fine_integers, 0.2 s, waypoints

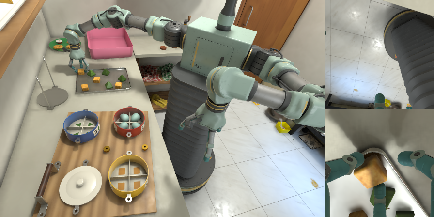R 179 -798 32, 0 0 -100, -95 31 0, 52, tips 0 -32 147, 30 18 146, -30 17 148. L 438 113 238, 0 0 -100, 0 -100 0, 142, tips 0 82 147, 71 -41 147, -71 -41 147. Base. Camera 870 133 732, -67 -29 -69, -48 87 10
17870,-79845,3220,18374,-25448,2,5173,0,-3213,14711,3046,1780,14607,-2952,1722,14784,43814,11322,23762,-31399,0,29,14210,0,8201,14656,7110,-4104,14653,-7109,-4103,14653,0,0,0

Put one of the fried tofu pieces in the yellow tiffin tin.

17874,-79846,3219,18477,-25366,29,4797,0,-2792,14712,3073,1809,14615,-2833,1669,14846,43846,11315,23749,-31409,-1,13,14210,0,8202,14656,7110,-4104,14653,-7110,-4103,14653,12,-9,1
